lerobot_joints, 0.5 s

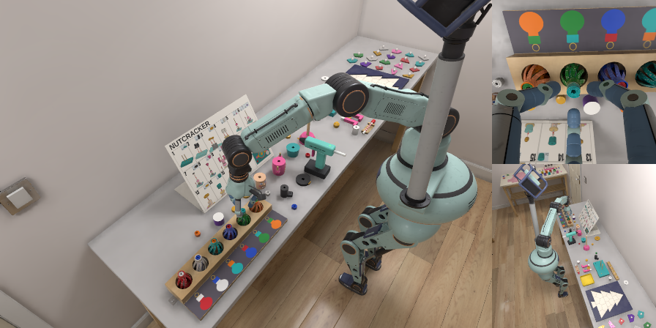R joints -58 55 55 -6 66 1, 344 566 117, -1 1 -100, 52 86 1, 38, tips 0 -28 147, 23 14 147, -23 13 146. Torso joints 282. Base. Camera -135 1031 970, 49 -52 -70, -76 -65 -6
{"j1.pos": -57.6, "j2.pos": 54.6, "j3.pos": 54.6, "j4.pos": -6.1, "j5.pos": 66.4, "j6.pos": 0.9, "grip.pos": 27, "thumb_x.pos": 0.0, "thumb_y.pos": -27.8, "thumb_z.pos": 146.9, "index_x.pos": 23.2, "index_y.pos": 13.6, "index_z.pos": 146.6, "middle_x.pos": -23.3, "middle_y.pos": 13.2, "middle_z.pos": 146.4, "t1.pos": 282.4, "forward.pos": 0.0, "left.pos": 0.0, "turn_left.pos": 0.0}

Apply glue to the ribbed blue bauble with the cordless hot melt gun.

{"j1.pos": -48.4, "j2.pos": 28.7, "j3.pos": 88.9, "j4.pos": 13.8, "j5.pos": 48.2, "j6.pos": -15.6, "grip.pos": 62, "thumb_x.pos": 0.0, "thumb_y.pos": -52.2, "thumb_z.pos": 146.8, "index_x.pos": 45.4, "index_y.pos": 26.5, "index_z.pos": 146.5, "middle_x.pos": -45.4, "middle_y.pos": 26.1, "middle_z.pos": 146.4, "t1.pos": 282.5, "forward.pos": -0.1, "left.pos": 0.1, "turn_left.pos": 0.0}
